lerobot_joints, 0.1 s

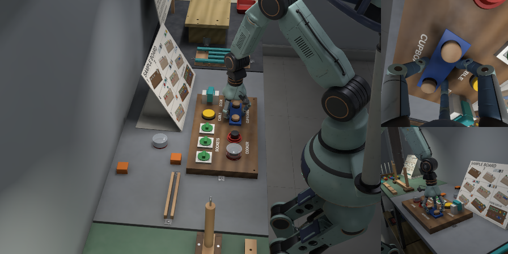R joints 37 35 116 14 23 -50, 324 -272 797, 0 0 -100, 100 1 0, 56, tips 0 -41 147, 27 17 146, -29 17 146. Torso joints 258. Base. Camera 331 1241 1982, 8 -76 -64, -99 -11 0
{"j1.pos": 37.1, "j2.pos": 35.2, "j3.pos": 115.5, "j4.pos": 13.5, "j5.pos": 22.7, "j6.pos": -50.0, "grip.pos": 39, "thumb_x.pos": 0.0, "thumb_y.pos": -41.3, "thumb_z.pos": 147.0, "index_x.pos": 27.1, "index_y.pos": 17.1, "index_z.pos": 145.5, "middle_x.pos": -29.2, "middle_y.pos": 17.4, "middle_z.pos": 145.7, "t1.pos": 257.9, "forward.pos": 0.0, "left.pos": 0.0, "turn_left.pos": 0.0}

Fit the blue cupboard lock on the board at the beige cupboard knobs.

{"j1.pos": 37.2, "j2.pos": 36.0, "j3.pos": 115.4, "j4.pos": 13.8, "j5.pos": 22.1, "j6.pos": -50.4, "grip.pos": 28, "thumb_x.pos": 0.0, "thumb_y.pos": -24.8, "thumb_z.pos": 143.6, "index_x.pos": 24.8, "index_y.pos": 5.5, "index_z.pos": 143.4, "middle_x.pos": -28.9, "middle_y.pos": 8.3, "middle_z.pos": 144.5, "t1.pos": 257.9, "forward.pos": 0.0, "left.pos": 0.0, "turn_left.pos": 0.0}
